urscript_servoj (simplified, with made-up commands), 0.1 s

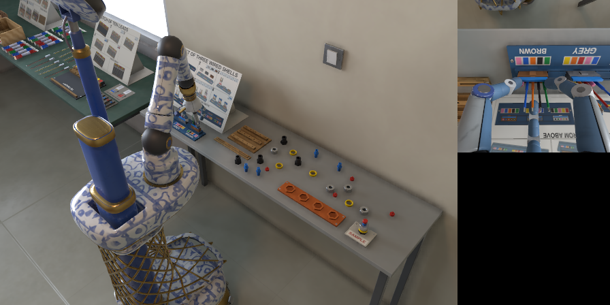R joints -23 32 11 117 -23 27 -7, 433 220 840, 13 0 -99, 51 86 7, 44, tips 0 -30 146, 25 15 145, -27 16 147. Torso joints 516. Base. Camera -623 -1099 2099, 52 55 -66, 70 -72 -4
servoj([-0.4098, 0.5517, 0.1968, 2.0481, -0.3958, 0.4682, -0.1163])
rq_move(175)
set_thumb([0.000, -0.030, 0.146])
set_index([0.025, 0.015, 0.145])
set_middle([-0.027, 0.016, 0.147])
set_torso([0.516])
set_base([0.000, 0.000, 0.0000])

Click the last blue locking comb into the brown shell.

servoj([-0.4189, 0.5369, 0.1908, 2.0572, -0.3998, 0.4730, -0.1070])
rq_move(153)
set_thumb([0.000, -0.038, 0.147])
set_index([0.036, 0.021, 0.149])
set_middle([-0.031, 0.018, 0.147])
